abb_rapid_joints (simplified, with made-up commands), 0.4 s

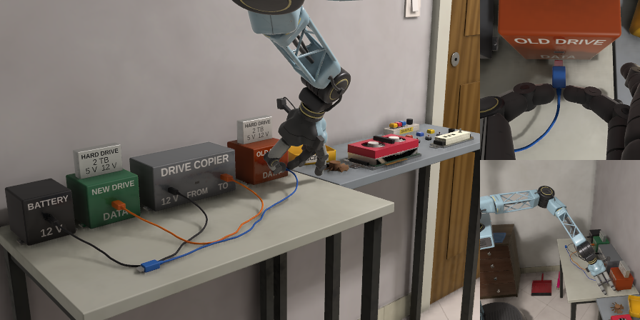R joints -18 88 -62 97 127 50 8, 808 -325 826, 48 -18 -86, -31 -95 2, 10, tips 0 -19 158, 30 91 178, 0 14 161, -30 90 178. Torso joints 650. Camera 56 865 1242, 58 -77 -27, -80 -60 -2
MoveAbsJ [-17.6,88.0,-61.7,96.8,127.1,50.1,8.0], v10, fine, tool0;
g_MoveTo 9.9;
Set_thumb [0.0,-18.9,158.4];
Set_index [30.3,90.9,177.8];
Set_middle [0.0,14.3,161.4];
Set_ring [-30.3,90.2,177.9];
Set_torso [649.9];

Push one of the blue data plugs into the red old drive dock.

MoveAbsJ [-16.4,87.9,-61.8,95.4,126.2,51.1,7.4], v30, fine, tool0;
g_MoveTo 0.0;
Set_thumb [0.0,-9.0,151.6];
Set_index [30.3,93.2,176.9];
Set_middle [0.0,0.1,153.8];
Set_ring [-30.3,93.6,177.2];
